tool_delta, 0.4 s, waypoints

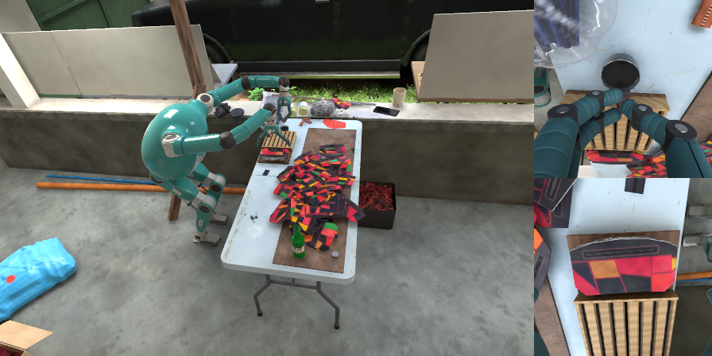R -98 1202 1663, -1 100 0, -98 -1 21, 126, tips 0 -94 133, 12 93 135, -12 93 134. L -23 1219 1958, -7 94 -33, 98 -1 -22, 0, tips 0 6 144, 12 -9 146, -12 -9 146. Base. Camera 1312, -7 66 75, 99 11 0

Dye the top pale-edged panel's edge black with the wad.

R501500513501501501500t500500500i500500500m500500500 L500500501500500500501t500477486i500518491m500518491 B500500500
